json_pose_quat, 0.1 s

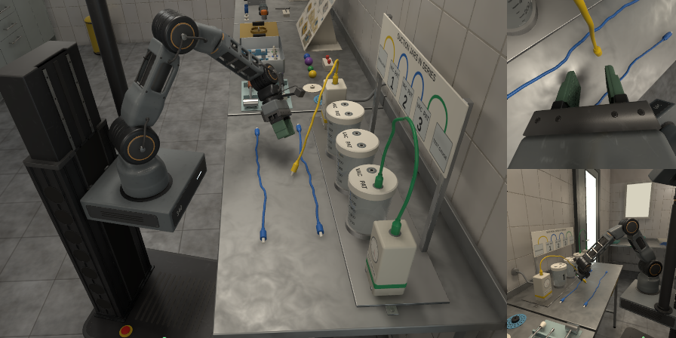R 447 229 105, 46 -49 -74, -21 -87 44, 42. Base. Camera 641 -838 795, -22 76 -61, 97 24 -5
{"arm": {"position": [0.447, 0.229, 0.105], "rotation": [0.251, 0.931, -0.045, 0.260], "gripper": 0.042}, "base": [0.000, 0.000, 0.000]}

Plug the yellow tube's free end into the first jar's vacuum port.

{"arm": {"position": [0.440, 0.202, 0.079], "rotation": [0.285, 0.929, -0.046, 0.231]}}
